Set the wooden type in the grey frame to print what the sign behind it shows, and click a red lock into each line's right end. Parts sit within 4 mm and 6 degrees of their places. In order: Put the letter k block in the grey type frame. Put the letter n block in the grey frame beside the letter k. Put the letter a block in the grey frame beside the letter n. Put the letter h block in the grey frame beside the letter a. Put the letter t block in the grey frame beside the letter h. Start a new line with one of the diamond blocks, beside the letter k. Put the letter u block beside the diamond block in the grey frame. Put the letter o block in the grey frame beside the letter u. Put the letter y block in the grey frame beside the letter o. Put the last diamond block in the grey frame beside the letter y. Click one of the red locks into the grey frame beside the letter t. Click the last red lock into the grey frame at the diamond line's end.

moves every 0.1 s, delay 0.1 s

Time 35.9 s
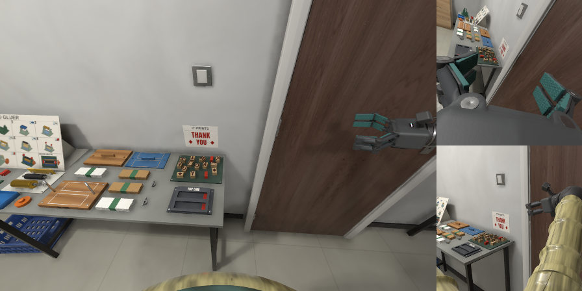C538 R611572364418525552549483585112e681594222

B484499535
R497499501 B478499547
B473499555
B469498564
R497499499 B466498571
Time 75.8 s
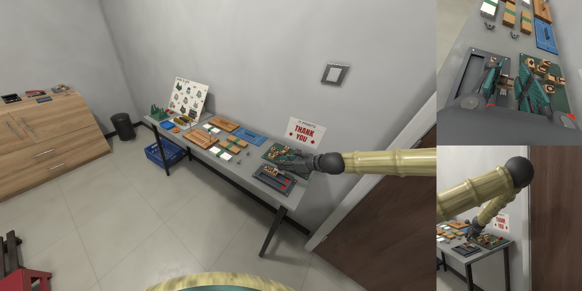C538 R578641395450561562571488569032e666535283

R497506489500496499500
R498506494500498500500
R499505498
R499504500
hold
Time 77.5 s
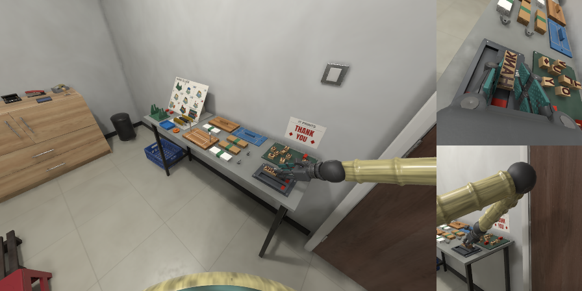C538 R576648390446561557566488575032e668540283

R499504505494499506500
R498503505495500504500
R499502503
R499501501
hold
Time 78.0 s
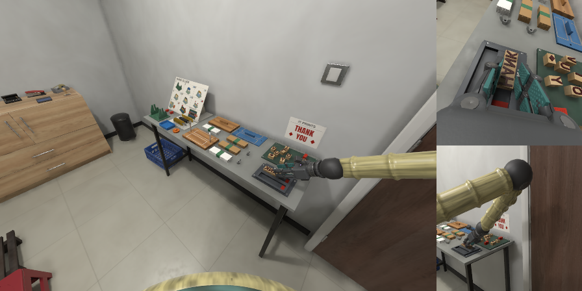C538 R576650391441562552566500575032e665537288

hold
R499500500500500500510
R499500500500500500508
hold
hold
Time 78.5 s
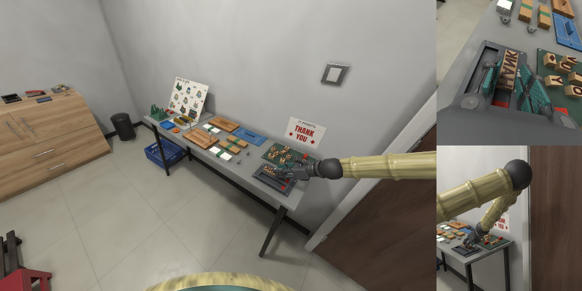C538 R576651392441562552566500575041e665537288

hold
hold
R500491500
R501482502500501500500
R504480510500506500500
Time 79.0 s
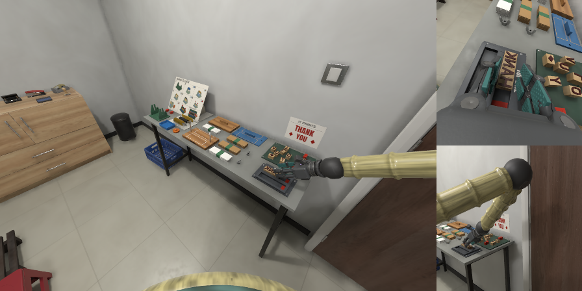C538 R576648392441562552566500575041e664536287

R509485518500512500500
R512490523500516500500
R513494523500518500500
R512495523501520500500
R511496522501520500500
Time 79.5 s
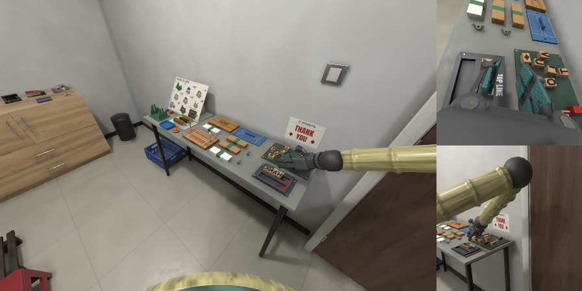C538 R582642402456562565583500556041e665535286

R512498521501520500500e504519506
R511498522500520500500e501515510
R510498522500520500500e498513514
R511498521501520500500e495509517
R512498521501519500500e491504520
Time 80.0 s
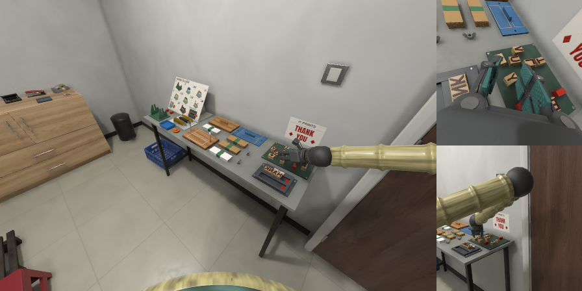C538 R589641414483562576598500522041e666544290

R511499522500520500500e488501524
R510499522500520499500e485498527
R511500521500520499500e482496529
R511500521501520500500e480495530
R511500522501519500500
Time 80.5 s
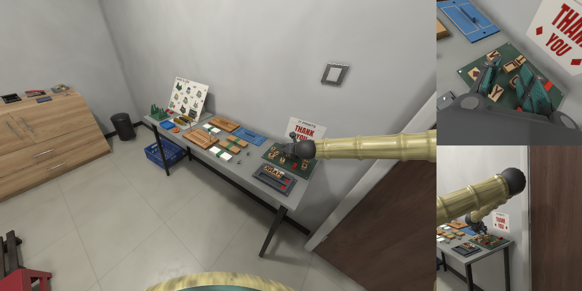C538 R595641426512562578599500485041e659544303

R511500523500519499500
R511501523500520499500
R512502523500520500500
R512502523500519500500
R511502521500517499500
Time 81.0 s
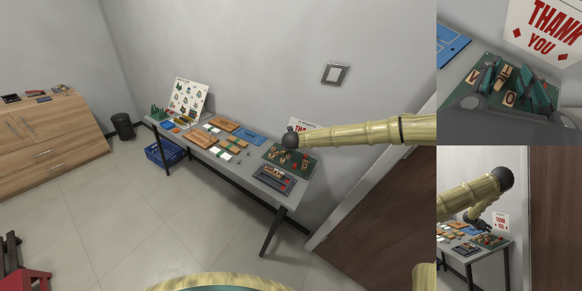C538 R602642438538562569587500451041e647542319

R509503519500513499500
R507505515500508500500
R506505510500505500500
R503505505
R500504502
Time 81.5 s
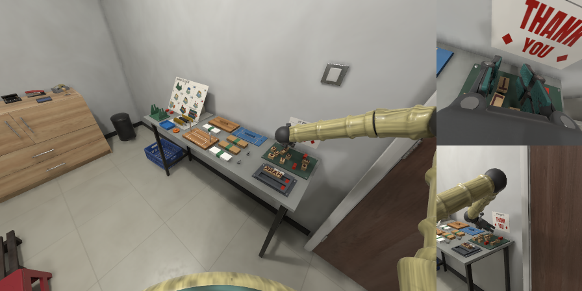C538 R607644447551562560577500436041e637543330

R499502500
hold
hold
R499504500
R499509500
R499513500
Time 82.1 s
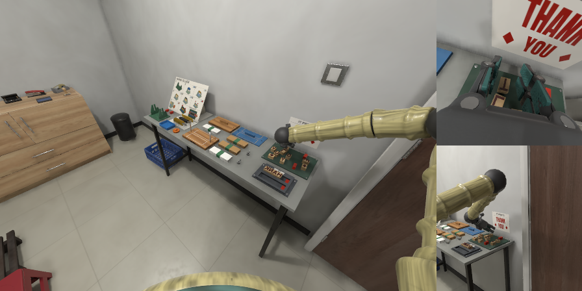C538 R607646447551562560577500436041e636544331

R499513499
R499508499
R500503500
R500501500
hold
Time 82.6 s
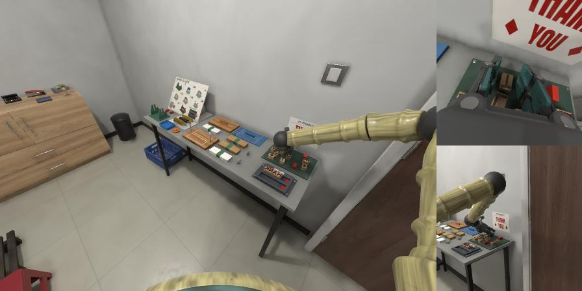C538 R606651447551562560577500436041e636547332

R499500499500499500472
hold
R500499500
hold
hold
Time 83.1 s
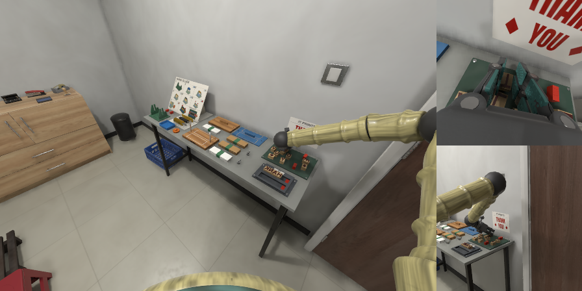C538 R606651447550562561577500437023e636547332

hold
R499492499
R500485499
R501485498500494500500
R503490496500488500500
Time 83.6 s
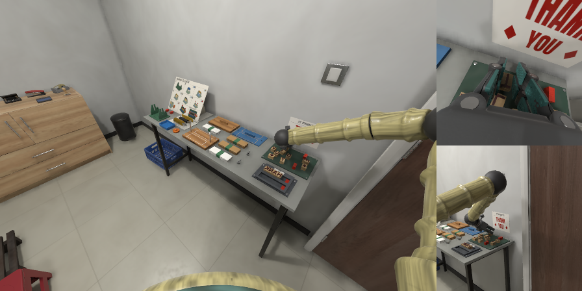C538 R607647447549562561578500438023e637546331

R505494494501484500500
R505497494501482500500
R503498495500481500500
R503498495500481500500
R504499495500482500500
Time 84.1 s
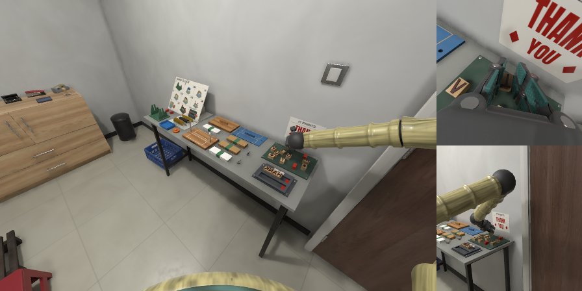C538 R609645444528561574593500464023e648545319

R504500495500482500500
R503500495500481500500
R503500494500481501500
R504500494500482501500
R504501495500482500500
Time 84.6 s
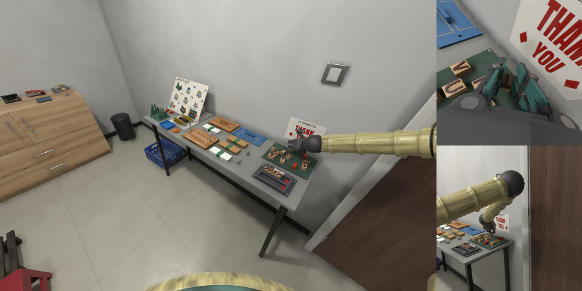C538 R611646441502561579600500498023e658546307

R504503496500482500500
R504503495500482500500
R504503494500484500500
R504504495499487500500
R502506497499492500500
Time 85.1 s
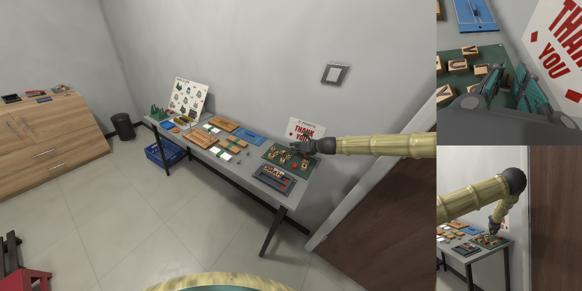C538 R613648438477561576596500529023e660544302

R501508498500496499500
R500507499
R500505500
R499503500
R499502499
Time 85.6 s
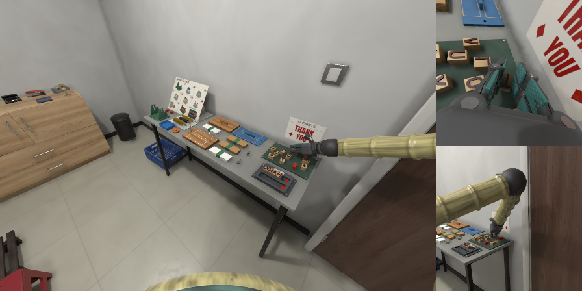C538 R614651438473561574594500535023e659544303

hold
hold
R499500500
hold
hold
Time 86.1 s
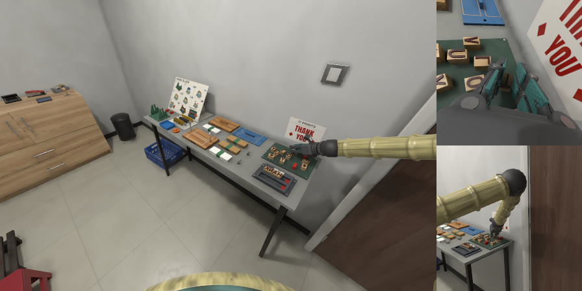C538 R614651438473561574594499535023e660545303

hold
R499500500500500500522
hold
hold
hold
hold
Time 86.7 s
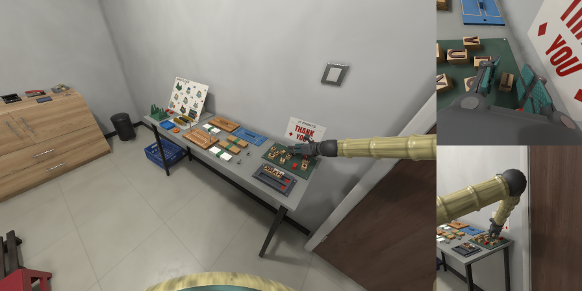C538 R614652438473562574594500535045e660545303

hold
R500488499
R500478499500501500500
R499477499500506500500
R499483500500511500500
R500490501500515500500
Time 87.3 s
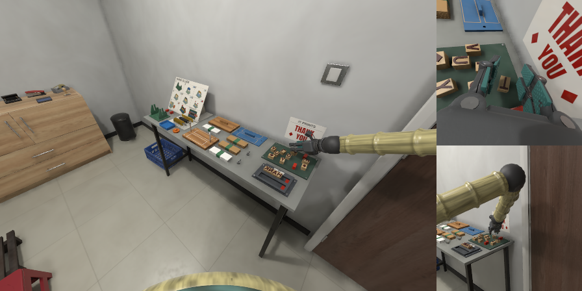C538 R614645438475561575595500531045e659539302

R500495501500517500500
R500496500500518500500
R500496499500518500500
R499496499500518500500
R499498500500518500500
